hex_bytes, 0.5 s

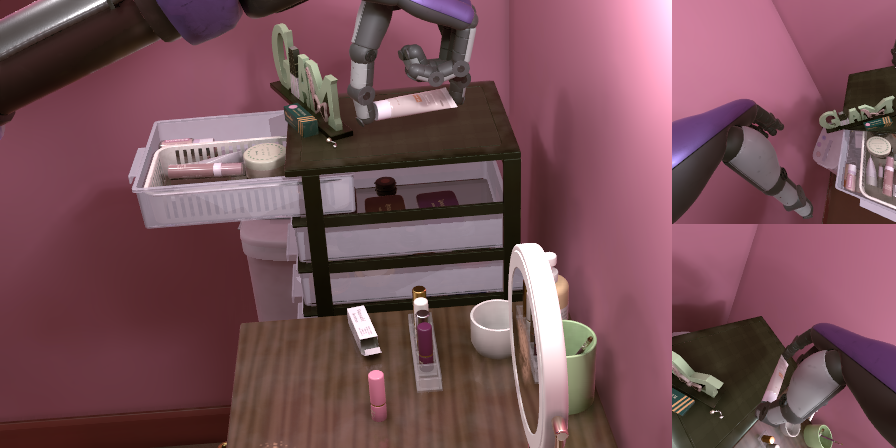R 65 601 1377, -4 100 -2, 90 4 43, 74, tips 41 8 218, 37 156 220, 10 62 126, -16 58 117, -32 51 137. L -348 422 1642, 0 100 0, -70 0 -72, 168, tips 26 19 216, 37 -182 218, 7 -183 219, -22 -184 213, -49 -181 180. Camera 765, -4 50 87, 100 9 0

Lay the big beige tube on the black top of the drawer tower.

8BDA949D27FA7EF6E0A4481783A80A8008008008008008008008008007FD7F77E8800800800800800800000800800800800800800800800800800800800800800800
